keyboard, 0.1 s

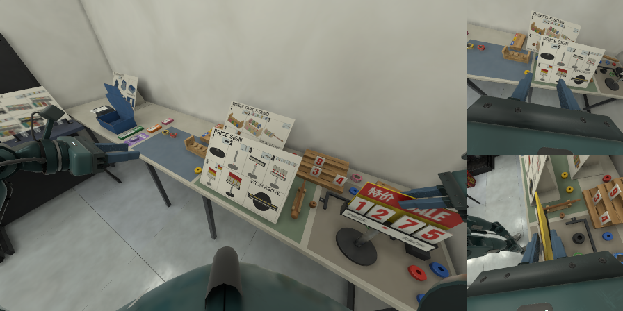R 456 358 238, -56 75 35, 53 0 85, 22. L -287 267 331, 51 48 71, 81 0 -59, 50. Base. Camera 1445, 0 65 76, 100 0 0

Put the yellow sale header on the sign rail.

R> d1 r3 s1
